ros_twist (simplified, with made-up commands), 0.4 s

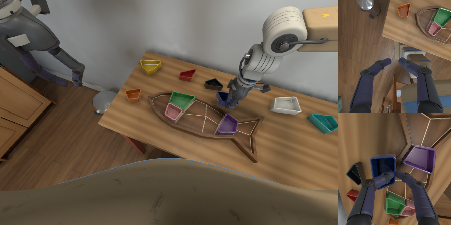R 372 -244 960, 4 -1 -100, -97 25 -4, 0, tips 0 -8 145, 0 6 146. L 291 235 1194, 0 0 -100, 0 -100 0, 16, tips 0 17 146, 0 -16 147. Base. Head 0 63. Camera 80 0 1449, 45 0 -89, 0 -100 0

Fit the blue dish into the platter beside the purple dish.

right_twist: {linear: {x: -0.077, y: 0.110, z: -0.001}, angular: {x: 0.00, y: 0.00, z: -0.83}}
right_gripper: {position: 0.000}
right_thumb: {thumb_x: 0.000, thumb_y: 0.000, thumb_z: 0.000}
right_index: {index_x: 0.000, index_y: 0.000, index_z: 0.000}
left_twist: {linear: {x: 0.000, y: 0.003, z: -0.001}, angular: {x: 0.00, y: 0.00, z: 0.00}}
left_gripper: {position: 0.016}
left_thumb: {thumb_x: 0.000, thumb_y: 0.000, thumb_z: 0.000}
left_index: {index_x: 0.000, index_y: 0.000, index_z: 0.000}
cmd_vel: {linear: {x: 0.000, y: 0.000}, angular: {z: 0.000}}
head: {pan: 0.00, tilt: 0.00}
